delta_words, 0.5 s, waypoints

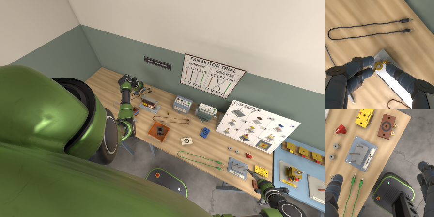R 501 786 -2, 23 97 12, 12 10 -99, 126, tips 0 -75 146, 12 74 147, -12 74 147. L -195 810 674, -7 95 29, 96 -2 27, 20, tips 0 19 145, 12 -18 147, -12 -18 147. Camera 983, 0 85 53, 100 0 0

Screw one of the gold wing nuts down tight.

R right 0 tipaway 0i500500500m500500500 L left 3 down 3 tipnear 8 ccw 34 tipright 7 close 1i500500500m500500500
